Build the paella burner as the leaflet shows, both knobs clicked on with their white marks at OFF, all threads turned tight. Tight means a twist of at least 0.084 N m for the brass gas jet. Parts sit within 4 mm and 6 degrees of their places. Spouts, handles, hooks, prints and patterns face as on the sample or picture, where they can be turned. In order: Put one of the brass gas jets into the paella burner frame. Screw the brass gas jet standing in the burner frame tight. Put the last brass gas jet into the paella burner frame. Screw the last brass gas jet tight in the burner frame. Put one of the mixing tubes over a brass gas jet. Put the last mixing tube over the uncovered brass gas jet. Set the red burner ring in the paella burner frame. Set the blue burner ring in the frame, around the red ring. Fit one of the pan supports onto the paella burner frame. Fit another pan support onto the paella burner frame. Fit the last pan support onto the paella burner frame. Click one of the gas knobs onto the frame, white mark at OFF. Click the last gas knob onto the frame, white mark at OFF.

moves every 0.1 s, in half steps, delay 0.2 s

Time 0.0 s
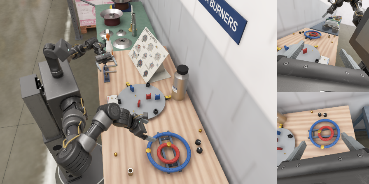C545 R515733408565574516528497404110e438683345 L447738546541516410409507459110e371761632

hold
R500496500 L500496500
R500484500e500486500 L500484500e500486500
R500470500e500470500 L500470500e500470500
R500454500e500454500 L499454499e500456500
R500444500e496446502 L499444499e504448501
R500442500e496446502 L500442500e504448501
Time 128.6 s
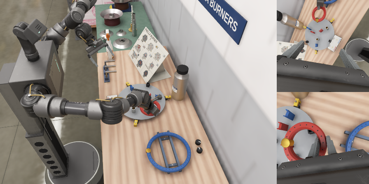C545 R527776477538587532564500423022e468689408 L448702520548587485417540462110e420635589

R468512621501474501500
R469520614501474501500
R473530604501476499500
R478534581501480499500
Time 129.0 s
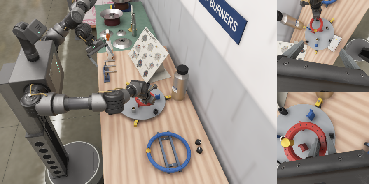C545 R521777501532587538577500436022e469692426 L448702520548587485417540462110e420635589

R484530554501486501500
R492518528501492501500
R496508510
hold
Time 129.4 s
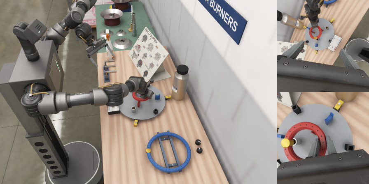C545 R517783518526587542585500447022e466698441 L448702520548587485417540462110e420635589

hold
hold
R500500500
R500504500
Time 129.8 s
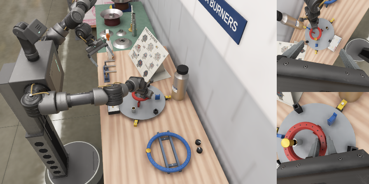C545 R517785519526587543586500448022e466699443 L448702519548587485417540462110e420635589

R499510499501498501500
R497514500
R499518499
R499518501
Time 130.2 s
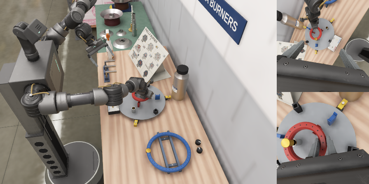C545 R517786519525587543586501449022e466700443 L448702520548587485417540462110e420635589

R500516500
R499512499
R499506499
hold
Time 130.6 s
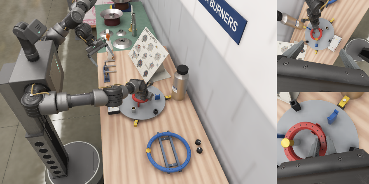C545 R517790519525587543586501449022e465703444 L448702520548587485417540462110e420635589

hold
hold
R500504500499500499514
hold
hold
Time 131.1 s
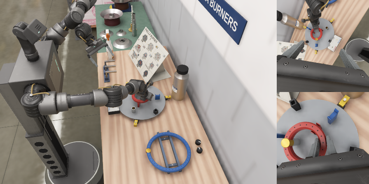C545 R517790519525586544586501449022e465703443 L448702520548587485417540462110e420635589

hold
R500496500
R497488497
R496478490
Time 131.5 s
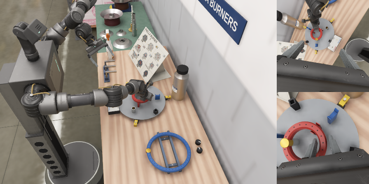C545 R517791519525587543586500449036e465703444 L448702520548587485417540462110e420635589

R491468478500506503500
R489462465502516504500
R485466452500526506500e511464445
R481476438502534507500e511468439
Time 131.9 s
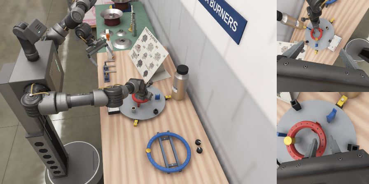C545 R515786517526587543585501447036e466700440 L448702520548587485417540462110e420635589

R481484430502540507500e508480433
R481492427502542507500e505488433
R481496427502542507500e503498439
R481496427503542506500e501498441
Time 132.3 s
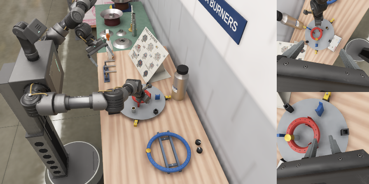C545 R512781504532587537570505428036e468694428 L448702520548587485417540462110e420635589

R480500426504542504500e500498439
R480502426504542504500e499504441
R483498425506544503500e497504442
R483502425506544503500e496506446
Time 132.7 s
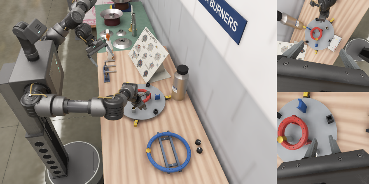C545 R508781490538588529546509412036e469694416 L448702520548587485417540462110e420635589

R483504428507542501500e495502451
R484506435507538501500
R486508451506528500500
R491506466503520500500
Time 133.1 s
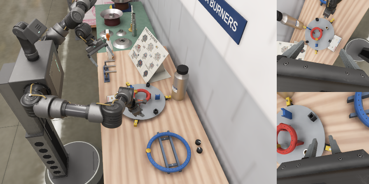C545 R505781476544587521519514403036e467695406 L448702520548587485417540462110e420635589

R494502483
hold
R500500500500500500500
hold
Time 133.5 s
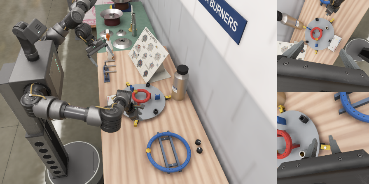C545 R503782470547587518507516402036e467696401 L448702519548587485417540462110e420635589

hold
B500500496
B500500484
B500500467
R501500496 L501500496 B500500452
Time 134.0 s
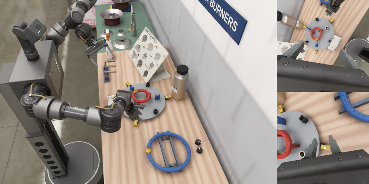C545 R503782469547587518507516402036e466696400 L448702519548587485417540462110e420635589

R500500492 B500500440
L500500492 B500500434
B500500432
B500500436
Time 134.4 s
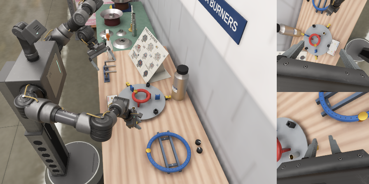C545 R500782449549587511494516401036e455696385 L452702506546586479412540473110e433635578

B500500445
B500500458
B500500472
R502500504 B501500489
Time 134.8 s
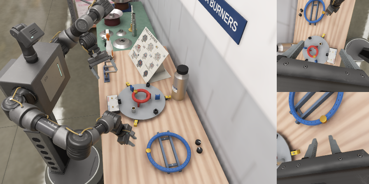C545 R491782420550587502475517404036e434696366 L455702484541587471409540490110e450635560

R503500506 L500500506 B508500499
B520500502
B533500501
B544500500
